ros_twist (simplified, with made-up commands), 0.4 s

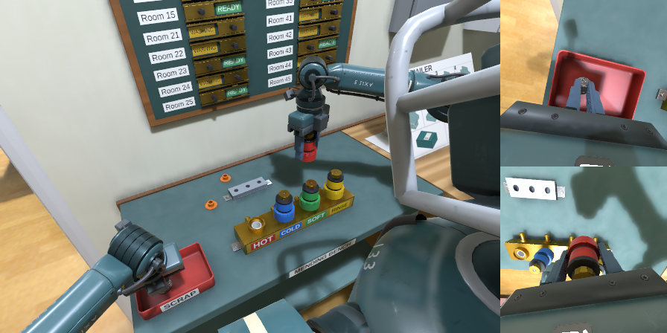R 508 -109 158, -1 1 -100, 34 -94 -1, 53. L 383 333 36, 37 3 -93, 8 -100 0, 11. Base. Camera 7 243 552, 76 -28 -59, -39 -92 -7

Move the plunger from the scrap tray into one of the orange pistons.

right_twist: {linear: {x: 0.000, y: 0.000, z: 0.000}, angular: {x: 0.00, y: 0.00, z: 0.00}}
right_gripper: {position: 0.044}
left_twist: {linear: {x: 0.000, y: 0.000, z: 0.024}, angular: {x: 0.00, y: 0.00, z: 0.00}}
left_gripper: {position: 0.000}
cmd_vel: {linear: {x: 0.000, y: 0.000}, angular: {z: 0.000}}
